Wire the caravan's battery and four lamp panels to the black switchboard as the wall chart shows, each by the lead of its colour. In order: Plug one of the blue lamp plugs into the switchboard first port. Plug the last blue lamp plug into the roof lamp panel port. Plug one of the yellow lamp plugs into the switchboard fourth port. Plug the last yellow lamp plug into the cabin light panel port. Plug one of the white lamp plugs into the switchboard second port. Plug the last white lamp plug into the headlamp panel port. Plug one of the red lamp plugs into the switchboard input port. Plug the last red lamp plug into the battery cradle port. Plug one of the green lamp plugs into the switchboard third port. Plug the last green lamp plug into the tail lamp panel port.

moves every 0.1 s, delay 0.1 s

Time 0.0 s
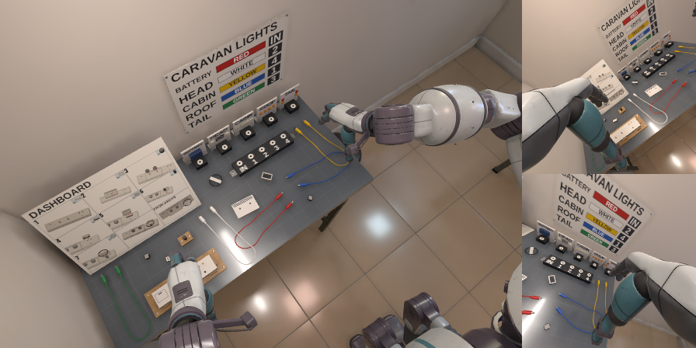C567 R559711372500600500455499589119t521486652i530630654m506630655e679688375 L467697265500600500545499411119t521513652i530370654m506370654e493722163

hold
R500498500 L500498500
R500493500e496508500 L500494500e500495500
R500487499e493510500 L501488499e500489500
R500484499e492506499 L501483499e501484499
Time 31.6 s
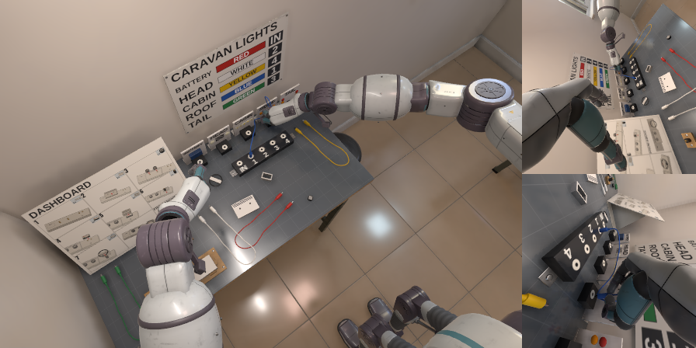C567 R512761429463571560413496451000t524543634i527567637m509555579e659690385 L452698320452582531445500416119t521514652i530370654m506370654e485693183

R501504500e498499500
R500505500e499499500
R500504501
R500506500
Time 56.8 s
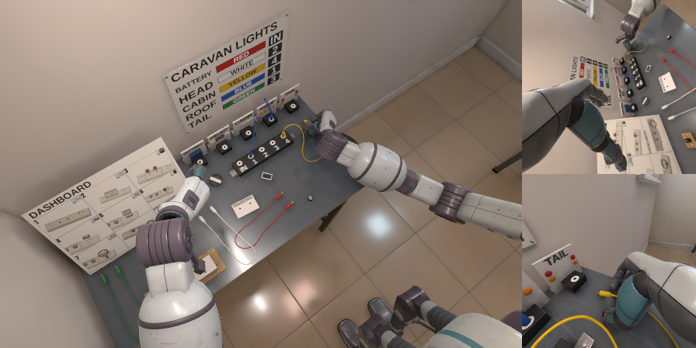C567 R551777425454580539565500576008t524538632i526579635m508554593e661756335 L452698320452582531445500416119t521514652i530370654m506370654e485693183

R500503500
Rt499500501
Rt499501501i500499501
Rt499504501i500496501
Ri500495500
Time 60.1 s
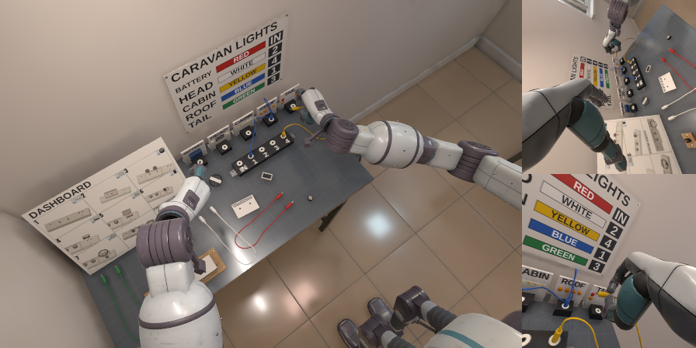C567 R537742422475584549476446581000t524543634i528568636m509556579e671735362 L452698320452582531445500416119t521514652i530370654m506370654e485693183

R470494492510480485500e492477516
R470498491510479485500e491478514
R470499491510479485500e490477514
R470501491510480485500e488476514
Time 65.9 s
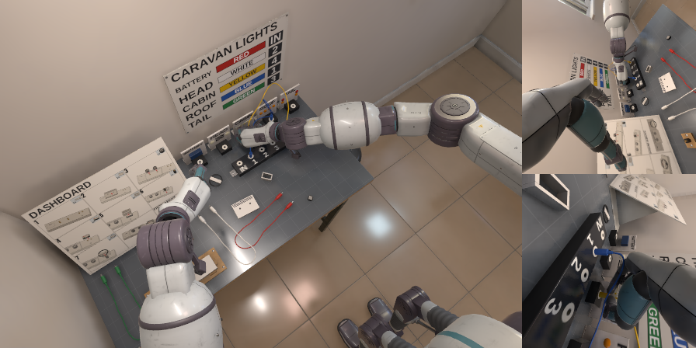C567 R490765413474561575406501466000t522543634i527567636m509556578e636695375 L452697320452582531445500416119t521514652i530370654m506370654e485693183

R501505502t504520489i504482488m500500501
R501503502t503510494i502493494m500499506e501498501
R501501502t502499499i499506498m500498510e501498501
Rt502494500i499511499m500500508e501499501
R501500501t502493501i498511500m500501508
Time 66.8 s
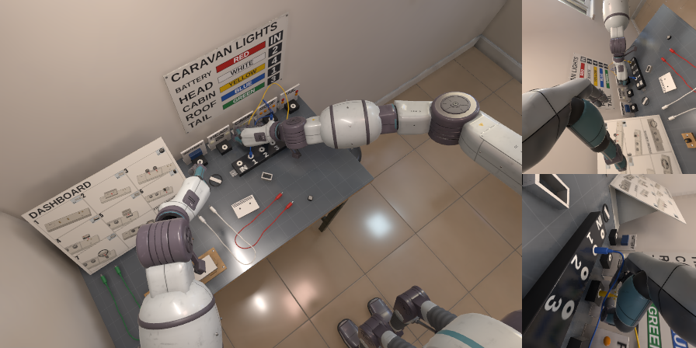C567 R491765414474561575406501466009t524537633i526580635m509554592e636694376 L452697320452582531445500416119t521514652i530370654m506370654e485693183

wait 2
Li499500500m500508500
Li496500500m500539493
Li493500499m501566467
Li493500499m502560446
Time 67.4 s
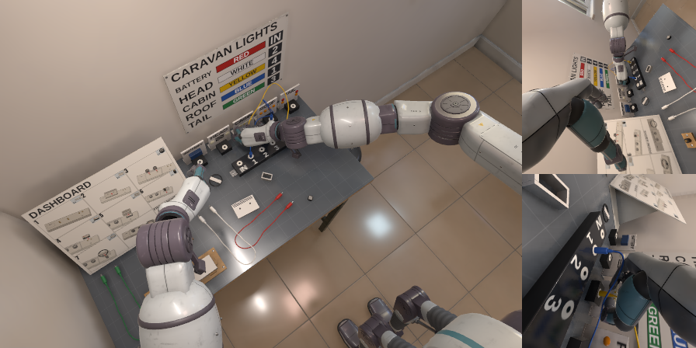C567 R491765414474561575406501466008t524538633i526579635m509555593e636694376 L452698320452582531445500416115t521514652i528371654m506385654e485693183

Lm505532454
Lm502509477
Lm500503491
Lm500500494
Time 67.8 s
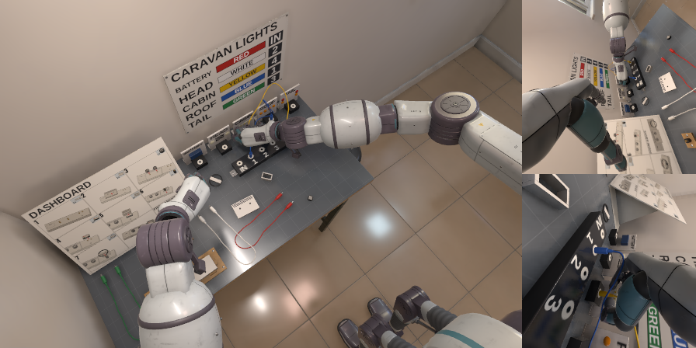C567 R491765414474561575406501466008t524538633i526579635m509555593e636694376 L452698320452582531445500416085t521514652i522371653m508445599e485693183

hold
R500500499 L500501500t500499500i500508502m500500498
R502497493 L501507500501498499500t500495501i500512502
R505492485 L502515500502495498500t500492501i500513501
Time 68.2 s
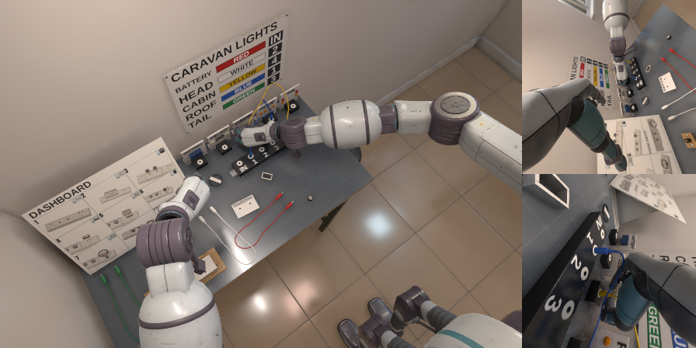C567 R491765414474561575406501466008t524538633i526579635m509555593e636694376 L452698320452582531445500416084t522513652i521373653m508445593e485693183

R508477479499501500500 L503518499505489495500t500491501i500511500
R510463477498502500500e514480512 L504518499507484493500t500490500i500510500e510514486
R522458479497503500500 L504519499509480491500t500490500i500510499e513520487
R537465481495503499500 L504521499510478490500t500489500i500510494e515525489
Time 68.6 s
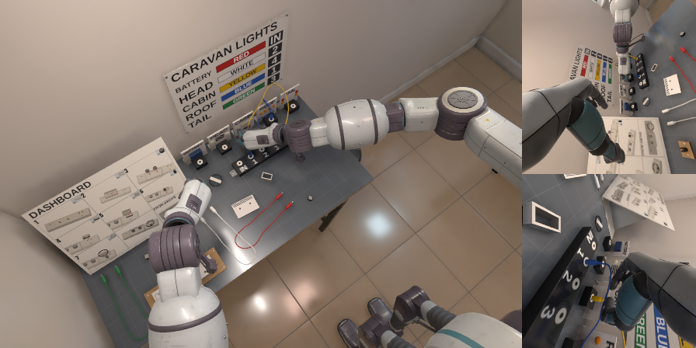C567 R494756406475562574405500468008t524538633i526579635m509555593e641690379 L453705320453583529459509409064t522502653i521389654m508446593e488697178

R550474485495504498500 L504521499511478489500t499490500i501510488e518533492
R556480487495504498500 L504521500511478489500t500490497i503509484e522541497
R559485487495504498500 L504522500511478489500t501490490i503509487
R560486487495504498500 L503521499511478489500t502489483i502509493
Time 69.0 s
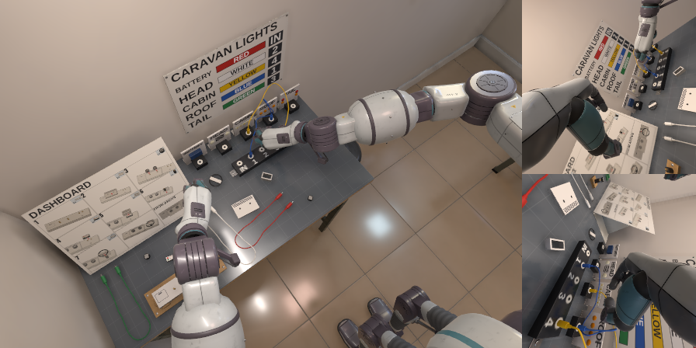C567 R513744398479567571404500472008t524538633i526579635m509555593e659683387 L454714319459587528493527404043t521489653i523405642m508446593e496710175

R560489486495504498500 L504523499511479489500t502491484i501509498
R560490487495504498500e552491506 L504522499512479489500t501491490i501510500
R561491487495504498500e552489504 L504522499512478488500t501491496i501505500
R561491488495504498500e553490501 L504523499511478488500t500491499i500505500
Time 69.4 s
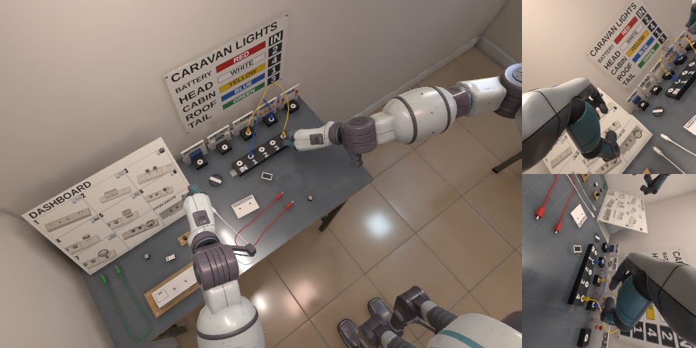C567 R538739392483572567403499477008t524538633i526579635m509555593e681681390 L456723319466589531528541413024t524476635i525416635m508446593e509731179

R561491487494504498500e553490498 L505522500511478488500t500493499i500503500
R561490487494504498500e554489495 L504522500511478489500t500494500
R560490487495504498500e554488493 L505523500511478489500t500498500
R560491488495504498500e555487490 L505522500511478489500t500498500
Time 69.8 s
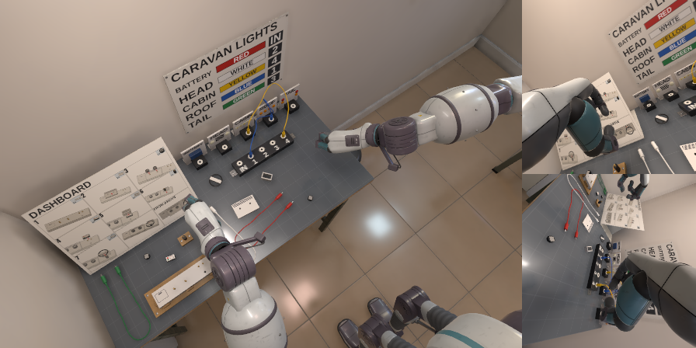C567 R564735385488577563402499482008t524538633i526579635m509555593e705677389 L458732318472589537561546436012t524466633i526421635m508446593e528752189

R554492489495504498500 L504522501511478489500t500498500
R546493491496504499500 L504522501511478489500t500499499i500502499m500500499
R535495493497503499500 L504523502510478489500t500501500i500501500m500499500
R525497495 L504523502510477489500t500500499
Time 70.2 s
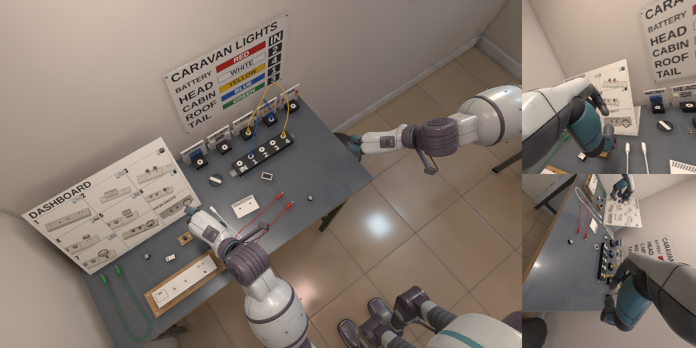C567 R587731380491581559401499487008t524538633i526579635m509555593e726672384 L460741318475586544585541467009t524463633i526422635m508446593e549767204

R513498497 L504523502510477489500t500499500i500499500e539513534
L505523502509477490500i500499500e523506519
L503522502509476491500m500501500e513503513
L503522503509476491500e509502513
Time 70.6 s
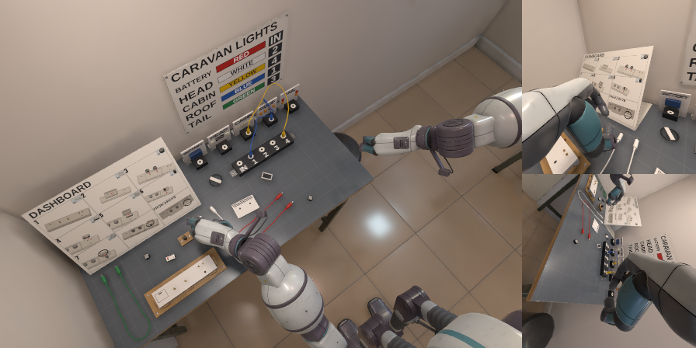C567 R595730378493581558401499488008t524538633i526579635m509555593e733671381 L461750319474583549596528503009t524463633i526422635m508445593e565773217

L503522504508476491500e505501514
L502521504508475492500e500499515
L501521504507475492500e496498516
L500521504506475493500e491497517
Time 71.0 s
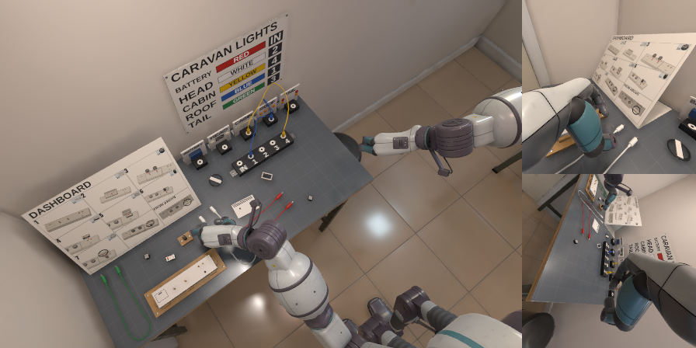C567 R594730378493582557401500488008t524538633i526579635m509555593e733671381 L462760319467580550591513540009t524463633i526421635m508446593e568773222

L499521505505478494500e489497515
L498520505504483496500e488496512
L497519505501490497500e485496501
L497518504e481496491
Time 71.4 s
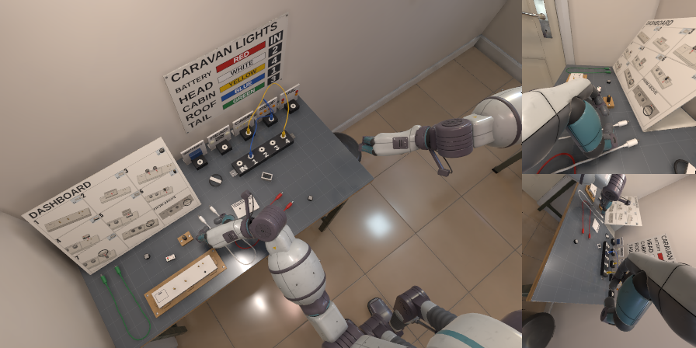C567 R594730378493582557401500488008t524538633i526579635m509555593e733671381 L461769321459579545574501567008t524463633i526421635m508446593e565772228

L498513502e486497489
L499506500500500500500
hold
hold
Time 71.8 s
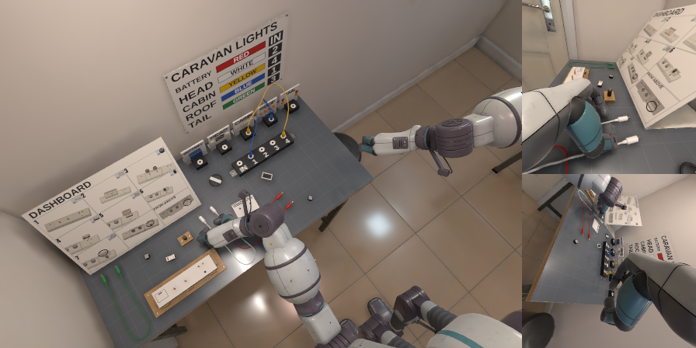C567 R594730378493581558401500488008t524538633i526579635m509555593e733671381 L460774321458580543572500570008t524463633i526421635m508446593e559771225

hold
hold
L492501503
L485504506
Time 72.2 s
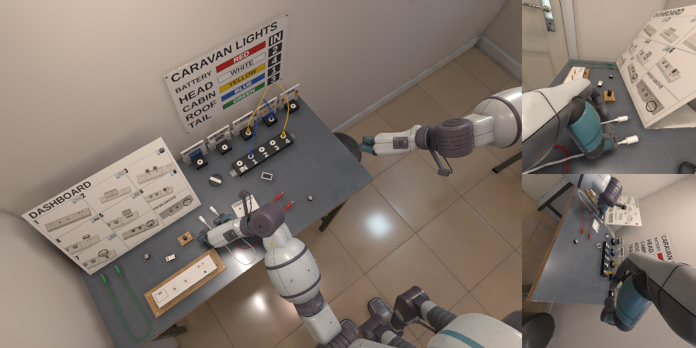C567 R594730378493582557401500488008t524538633i526579635m509555593e733671381 L460774322458580543572500570008t524463633i526421635m508446593e560771225

L484507509
L489509509
L494509506
L498509502
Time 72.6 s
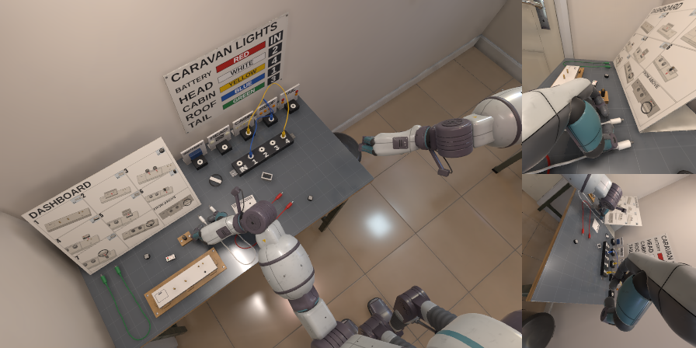C567 R594730378493582557401500488008t524538633i526579635m509555593e733671381 L454777325458580543572500570008t524463633i526421635m508446593e557769228

L500505500
hold
Lt499500501
hold
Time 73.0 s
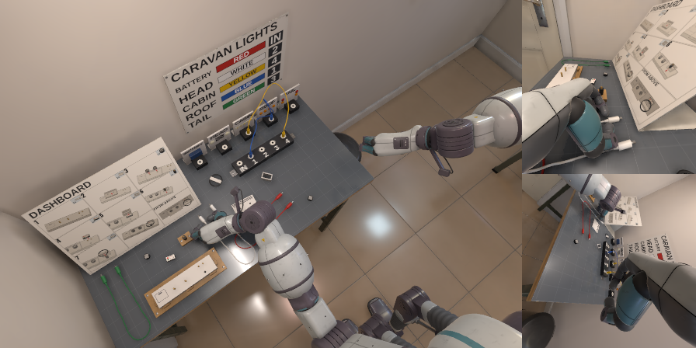C567 R594730378493582557401500488008t524538633i526579635m509555593e733671381 L454778325458580544572500570008t525462632i526421635m508446593e557769229

Li500501500
Lt499496501i500505500
L499504500
Li501505500
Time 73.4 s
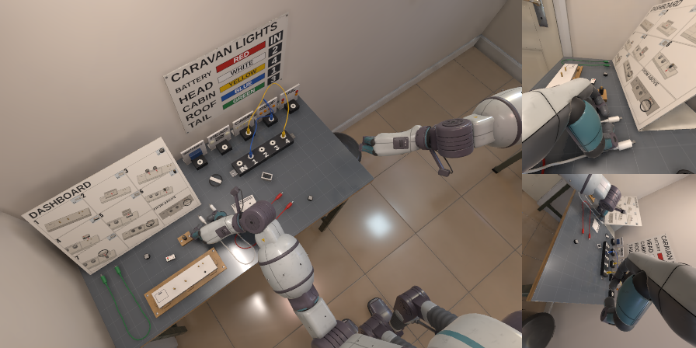C567 R594730378493582557401500488008t524538633i526579635m509555593e733671381 L454778325458580544572500570007t525461633i526423635m508446593e557770229

Lt499497500i501505500
Li501505500
Lt498497500i500505500
Lt498496500i500505500
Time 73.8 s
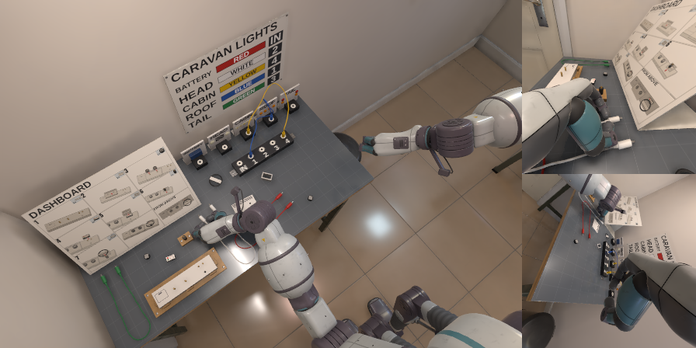C567 R594730378493582557401500488008t524538633i526579635m509555593e733671381 L454778326458580544572500570000t526459633i527429635m508446593e557770229

Li500505500
Lt498499500i500501500
Lt499497499i501503498m500500498
Lt499494497i501505496m500501496
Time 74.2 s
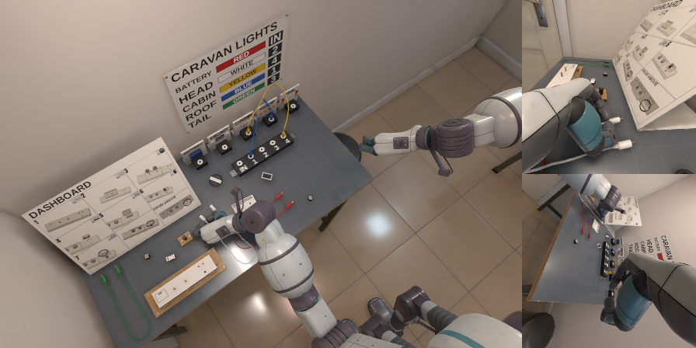C567 R594730378493582557401500488008t524538633i526579635m509555593e733671381 L454778326458579544572500570000t526458633i527433636m508446593e557770229

Lt499493497i501506496
Lt499492497m500500496
Li501507497m500500496
Lm500500496
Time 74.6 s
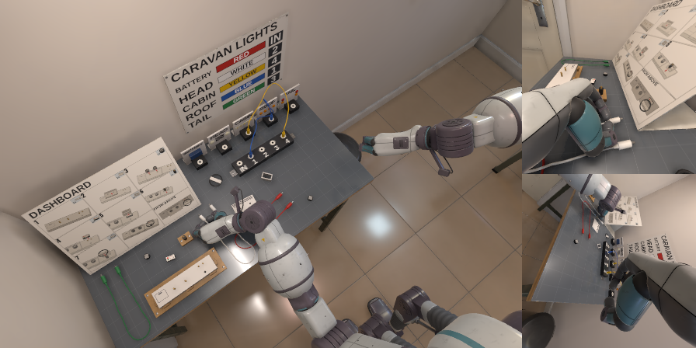C567 R594730378493582557401500488008t524538633i526579635m509555593e733671381 L454778326458580544572500570000t526458633i528433635m509447589e557770229

Lm500500496
hold
Lm500500496
hold
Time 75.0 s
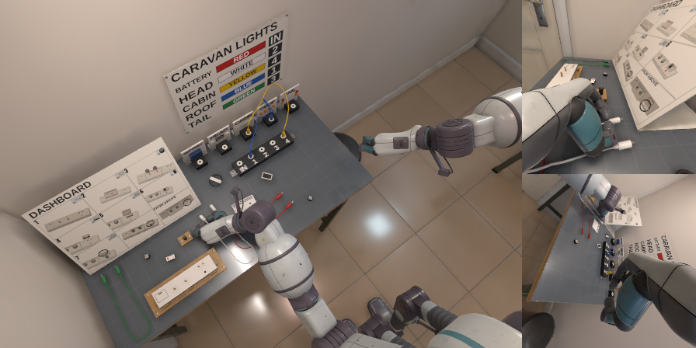C567 R594730378493582557401500488008t524538633i526579635m509555593e733671381 L454778326458580544572500570000t526458633i527433636m509446583e557770229

L499495499499500500500t500490496i502508495m500499497
L499484499498501500500t500489496i502509495e492497499
L500473502495506504500t501490496i502508495m500498498e485495493
L502469505490513507500t501493498i501506497e480494485
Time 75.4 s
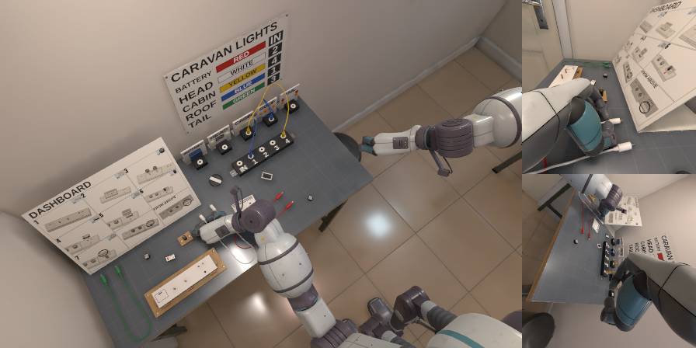C567 R594730378493582557401500488008t524538633i526579635m509555593e733671381 L454775325458580543572501569000t524458633i528433636m509446580e556769229

L504469508487517510500t500494498i500505497e476493481
L506468513486519511500i500506497e474490481
L507470516486520511500t501492496i501507496e473488483
L507470518486520511500e472486486
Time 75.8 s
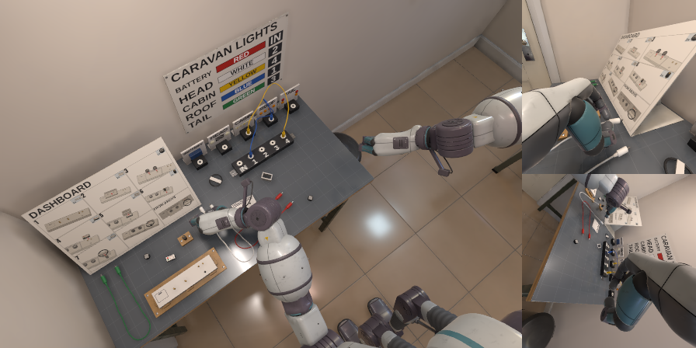C567 R594730378493582557401500488008t524538633i526579635m509555593e733671381 L455762329456581538584522549000t524458634i527433636m509444579e546766223

L509472519485520511500t502491495i502508495e471485487
L509470521486520511500t502490495i502509495e470483489
L510473521486520511500e470482490
L511474523486520511500e470481492
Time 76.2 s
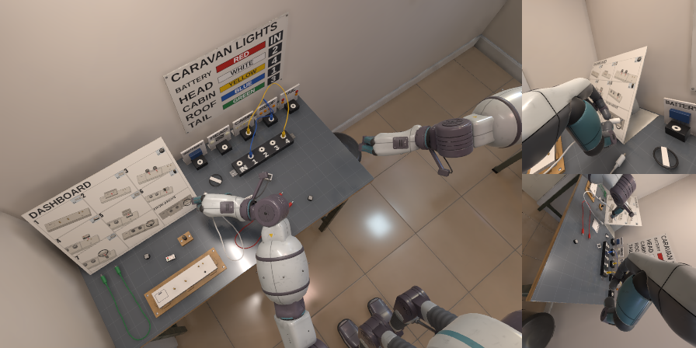C567 R594730378493582557401500488008t524538633i526579635m509555593e733671381 L459750337453582533588544517000t525458634i528433636m509444579e533759218

L514477524486520511500
L516479526486520511500
L518484527486521510500
L519488528486521510500e475480500
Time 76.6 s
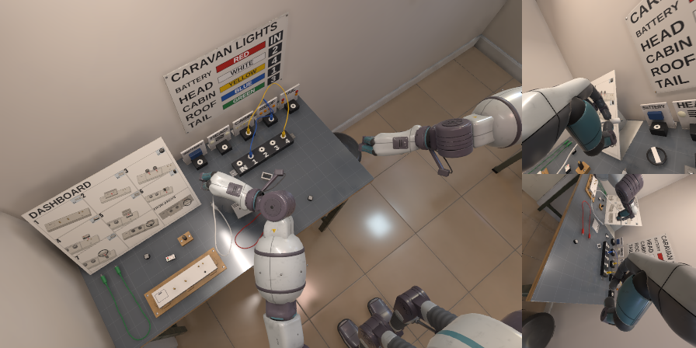C567 R594730378493582557401500488008t524538633i526579635m509555593e733671381 L465739347447580530579559481000t525457634i528433636m509444579e521751216

L521494528486520511500e476480501
L523499528486520511500
L524504528485521510500
L524506527485521510500
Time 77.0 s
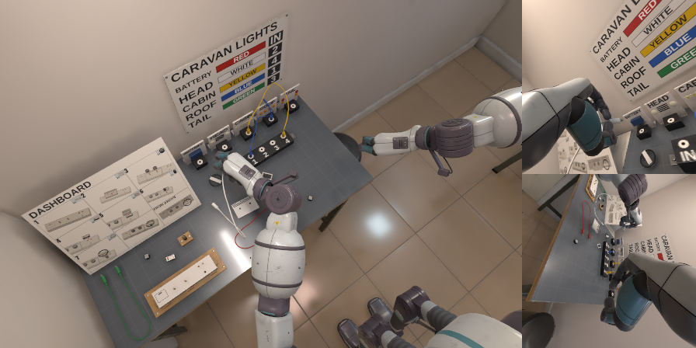C567 R594730378493582557401500488008t524538633i526579635m509555593e733671381 L473736358442577528557563447000t525457634i528433636m509444579e512743218

L524507527486520510500
L524507527486520510500e482480509
L525507527486521510500e481478511
L525507526485521510500e482478513
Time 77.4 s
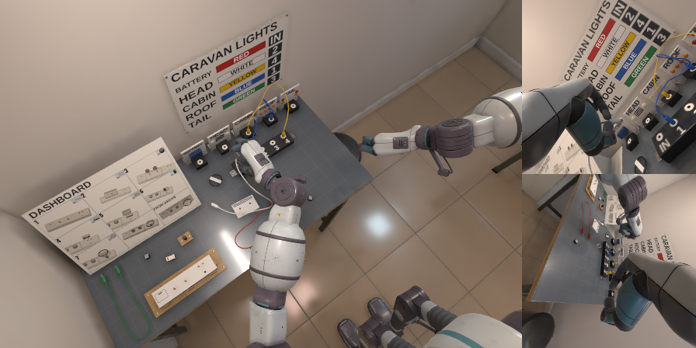C567 R594730378493582557401500488008t524538633i526579635m509555593e733671381 L484739370438573529528555421000t525457634i528433636m509444579e505736222

L526508525485520510500e484479516
L526507526485520510500
L526509526485521510500
L525510526485521510500t501489495i502510494
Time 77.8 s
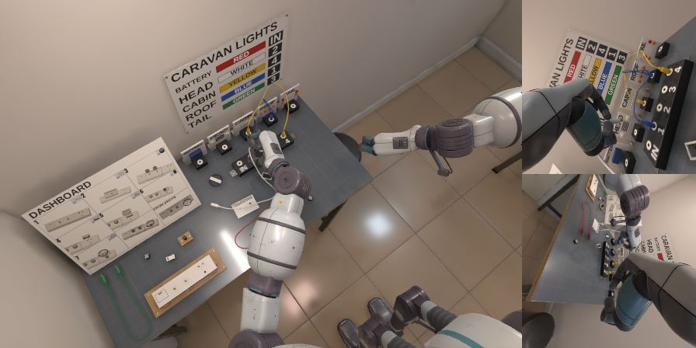C567 R594730378493582558401500488008t524538633i526579635m509555593e733671381 L495742380434569531495537407000t525457634i528433636m509444579e499728229

L522515524485520509500
L518521522485520509500
L510525516487518508500
L502526510489515507500
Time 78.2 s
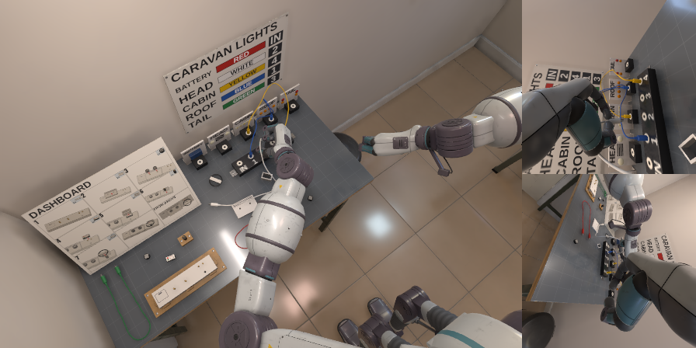C567 R594730378493582557401500488008t524538633i526579635m509555593e733671381 L504749390433565536463512408000t525457634i529433636m509444579e494719239

R500500500 L497524506493510504500
L496521504e499497503
L498514502t501490496i500510495
Lt500493497i499507496
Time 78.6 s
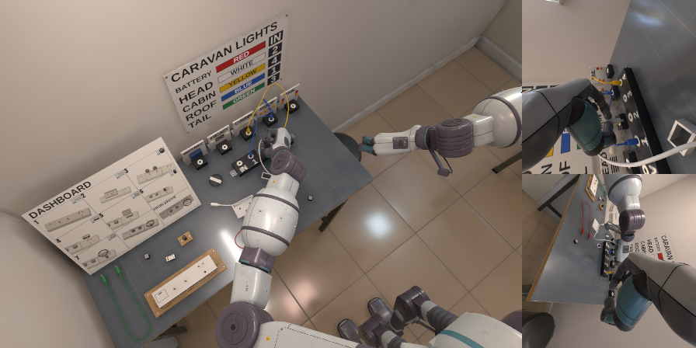C567 R594730378493582557401500488008t524538633i526579635m509555593e733671381 L503759394433564539449500414000t525457634i530433636m509444579e493715242

Lt500494497i499506497
hold
Li501506497
L499500500
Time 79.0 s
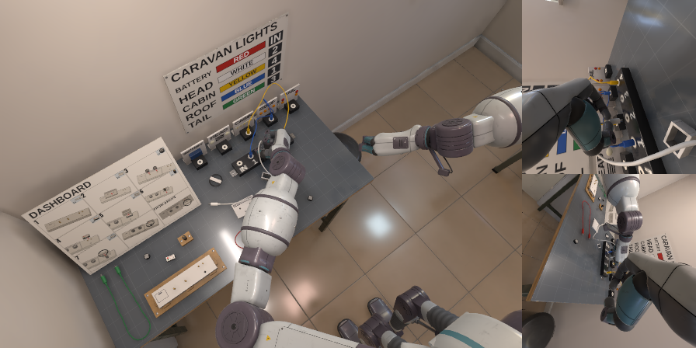C567 R594730378493582557401500488008t524538633i526579635m509555593e733671381 L504760394434564539449500414000t524457634i527433636m509444579e493715242

hold
hold
L501502502500500499500t501493497m500500501
L501504503t501490496i502510495
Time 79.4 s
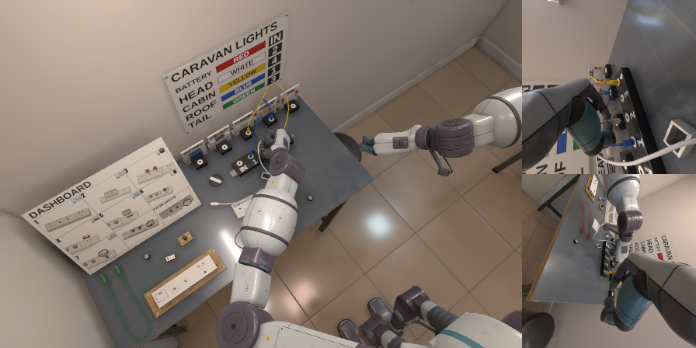C567 R594730378493582557401500488008t524538633i526579635m509555593e733671381 L503760394434564539449500414000t524457634i527433637m509444579e493715242

L501504503t501489495i502511494
hold
Lt501488494m500500499
hold
